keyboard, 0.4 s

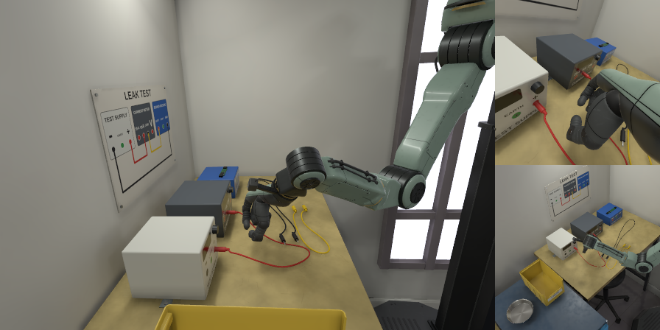R -14 388 594, -31 95 -8, -28 -1 96, 12, tips 22 34 128, 23 79 131, 8 53 89, -14 49 79. Camera 457, -2 32 95, 100 5 0

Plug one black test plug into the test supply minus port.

> d47 r4 w38 q21 j1
